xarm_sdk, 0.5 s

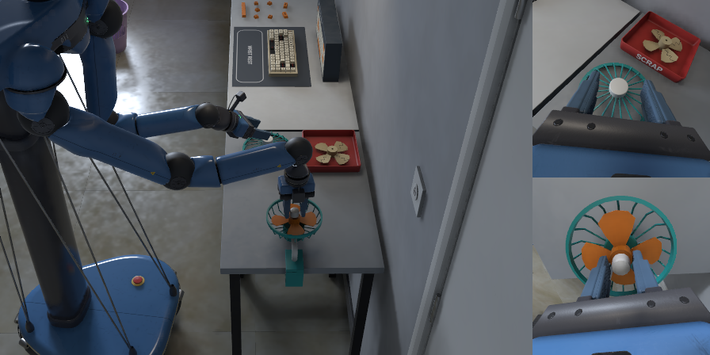R 648 -15 866, 0 0 -100, 96 27 0, 36. L 501 363 848, 68 49 -55, 59 -81 0, 62. Camera 730 -1404 2251, -9 74 -67, 99 13 1
right.set_servo_cartesian([648.3, -14.9, 865.9, -179.9, -0.3, 105.7])
right.set_gripper_position(321)
left.set_servo_cartesian([501.0, 363.4, 848.4, 179.9, -56.7, 36.0])
left.set_gripper_position(563)

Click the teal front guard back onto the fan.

right.set_servo_cartesian([648.3, -14.8, 866.1, -180.3, -0.2, 169.2])
left.set_servo_cartesian([501.1, 363.4, 848.4, 179.9, -56.7, 36.0])
